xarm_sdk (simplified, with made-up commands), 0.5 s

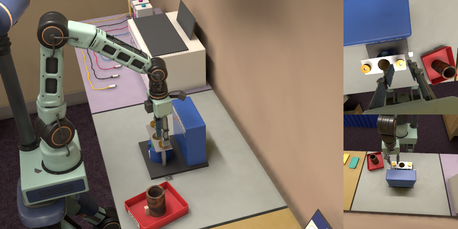R 393 -37 160, 0 -1 -100, 12 -99 1, 46. Base. Camera 110 -1371 1279, 19 78 -60, 96 -27 -5
arm.set_servo_cartesian([393.4, -36.9, 159.8, 179.7, 0.2, 6.9])
arm.set_gripper_position(286)
base.move(0.0, 0.0, 0.0)

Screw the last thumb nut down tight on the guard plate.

arm.set_servo_cartesian([380.8, -37.0, 188.9, 179.7, 0.4, 22.0])
arm.set_gripper_position(532)
base.move(0.2, -0.1, 0.0)
